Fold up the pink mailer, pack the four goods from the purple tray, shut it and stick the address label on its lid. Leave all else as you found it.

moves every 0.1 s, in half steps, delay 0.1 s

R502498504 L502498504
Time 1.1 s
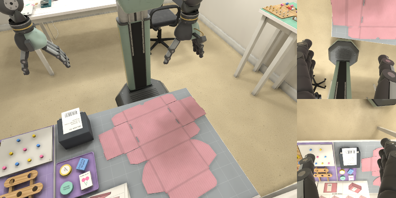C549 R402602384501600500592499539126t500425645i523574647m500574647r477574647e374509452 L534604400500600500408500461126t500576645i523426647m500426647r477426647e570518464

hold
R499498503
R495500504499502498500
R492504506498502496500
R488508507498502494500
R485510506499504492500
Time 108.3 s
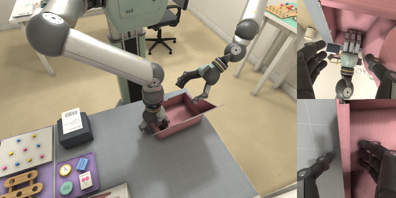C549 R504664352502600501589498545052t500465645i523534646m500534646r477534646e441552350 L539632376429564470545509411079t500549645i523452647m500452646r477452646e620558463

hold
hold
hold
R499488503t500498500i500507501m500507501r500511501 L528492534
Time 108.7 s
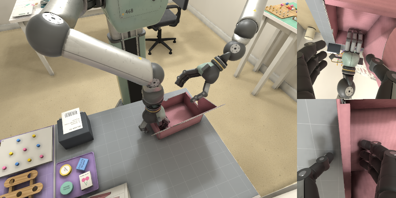C549 R504664352502600501589497545052t500465645i523534646m500534646r477534646e441552350 L539632376429564470545509411079t500549645i523452647m500452646r477452646e620558463

R499452503 L553484569t500499500i500502500m500502500r500502500e517484582
R503420503i500501500m500502500r500503500 L558484575503496503500t500495500i500505500m500506500r500506500
R501408506i500497499m500497499r500495499 L545492559509492507500t500491500i500509500m500509500r500509500
R495412504i500495499m500495499r500492499e488446507 L530508531517488510500t500489500i500511500m500511500r500511500
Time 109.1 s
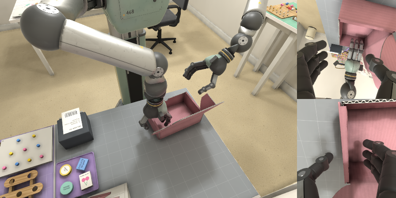C549 R505650352500600500589500545059t500463645i523539647m500540647r477542647e439544350 L551630389429563470548513413072t500546645i523456646m500457646r477456646e623556480

R489420494e484448509 L520520507524482511500t500491500i500512500m500512500r500512500
R461444475500502500500e461464506 L516524496528478514500t500491500i500512500m500512500r500512500
R433466461502504499500e432480503 L516522496528478514500t500490500i500512500m500512500r500512500
R416480455 L514518498525478513500t500489500i500512500m500512500r500512500
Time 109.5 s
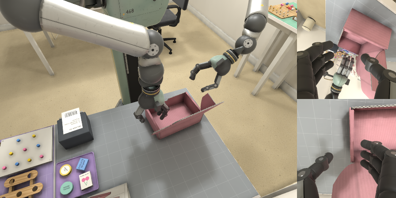C549 R497638348500600500590500544055t500463645i523536646m500536647r477536647e430536352 L555634390426561471557534425048t500536645i523469647m500470647r477470647e623558480

R408482452500504500500 L513516499525478513500t500488500i500512500m500512500r500512500
R406482453 L513516499526478515500t500488500i500512500m500512500r500512500
R407482455 L513516499526478515500t500488500i500507500m500505500r500506500
R406484453e430494519 L513518499526478515500t500489500i500505500m500505500r500505500
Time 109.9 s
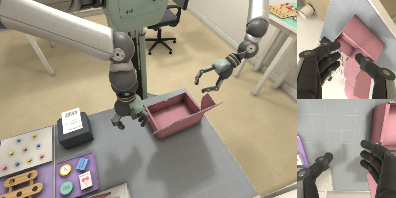C549 R478634337500600500591500542055t500463645i523536646m500536646r477536647e411535355 L558638389425559471563553444023t500523645i523482647m500483647r477482647e623561481

R407484455 L513516499525476513500t500495500i500504500m500503500r500504500
R407482455 L511514500525476513500t500495500r500503500
R408484457 L511512500525478513500t500495498i500504499m500503499r500503499
R408484457 L510512498526478515500t500499500i500501500m500501500r500501500
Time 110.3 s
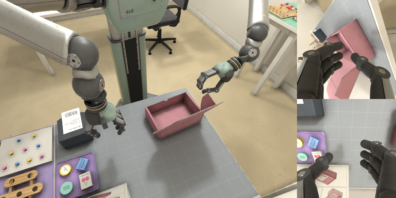C549 R455630326500600500591500542055t500463645i523536646m500536646r477536647e395535360 L561641388424557469564570470012t500516644i523486646m500486646r477486646e623564481

R408484457501502502500e459498522 L509512496526478515500t500498499i500502499m500502499r500502499
R407482455 L511510495526478515500t500493498i500504499m500504499r500504499
R409482456499500503500 L511508495525478513500t500500501i500501500m500500501r500500501
R410484458 L509508496525478513500t500496499i500502500m500502500r500502500
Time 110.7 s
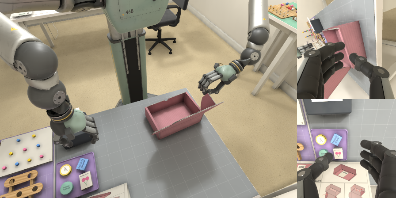C549 R435626316500600500591500542055t500463645i523536646m500536646r477536647e385536365 L564644387423555467559581496007t500513644i523489646m500488646r477488646e623567481

R416484460 L509508496525478513500t500503502i500497501m500498501r500498501e501508491
R447490477 L506508493523480514500e498504490
R482494493 L501508491523482512500t500503501
L484508487517486508500
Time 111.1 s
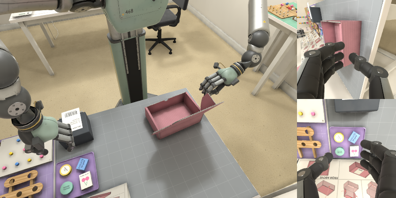C549 R426625311500600500591500542055t500463645i523536646m500536646r477536647e382537368 L564645385423553466551584516010t500515645i523487647m500487647r477487647e623568480

L465508480509492505500
L450508475503496503500
L447508477
L464504487
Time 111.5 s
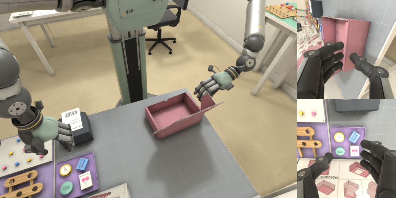C549 R426625311499600500591501542055t500463645i523536646m500536646r477536647e382537368 L554648380423553465548585523011t500516645i523486647m500487647r477487647e621572474

L486502497
hold
L502498504
hold
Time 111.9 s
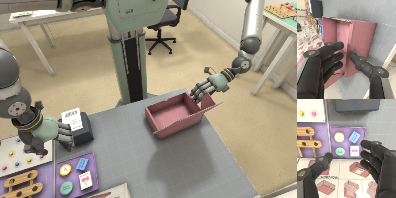C549 R426625312499600500591501542055t500463645i523536646m500536646r477536647e382537368 L554648380423553465548585522011t500516645i523486647m500487647r477487647e621572474

hold
L500498500
R497498503
hold
R500498504
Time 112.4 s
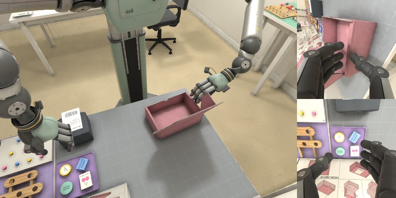C549 R426625312499600500591501542055t500463645i523536646m500536646r477536647e382537368 L554648379423553465548585522011t500516645i523486647m500487647r477487647e621572474

hold
hold
R496510500500486500500r500499500
R493524499500472500500
R492530497500466500500
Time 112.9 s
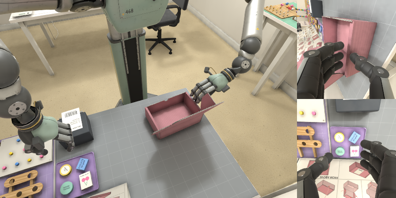C549 R425627311499600500588501548055t500463645i523536646m500536646r477536647e382538368 L554648379423553465548585522011t500516645i523486647m500487647r477487647e621572474

R492526497500466500500
R492526497500466500500
R492526497499466498500
R492526497499466498500
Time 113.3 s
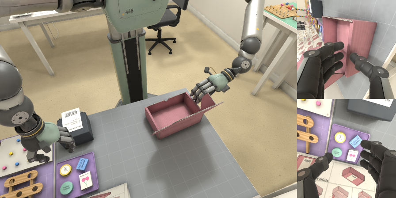C549 R424633310499600500573500569055t500463645i523536646m500536646r477535647e382540367 L554648379423553465548585522011t500516645i523486647m500487647r477487647e621572474

R490528498500466500500
R492528497500466500500e506514493
R493528499500466500500e505524491
R495526498500468500500e505524491
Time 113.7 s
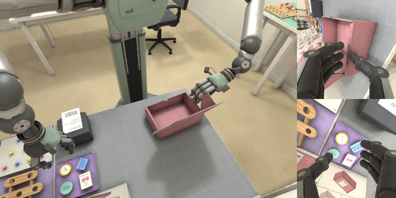C549 R422640309500600500550500587055t500463645i523536646m500536646r477535647e382543366 L554648379423553465548585522011t500516645i523486647m500487647r477487647e621573474

R492526497500468500500e504516494
R492526497500466500500e504518494
R492526497500466500500e504520494
R493526499500466500500e506518493
